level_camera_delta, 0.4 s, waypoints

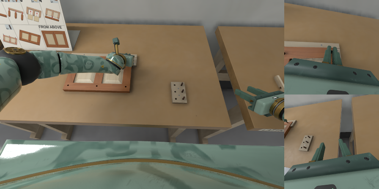R 406 463 261, -20 58 79, 97 1 24, 46. L -80 546 528, 19 57 80, 97 0 -23, 7. Base. Camera 1469, 0 88 47, 100 0 0

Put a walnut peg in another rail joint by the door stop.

R500500500 L501508505500500500493 B500500500
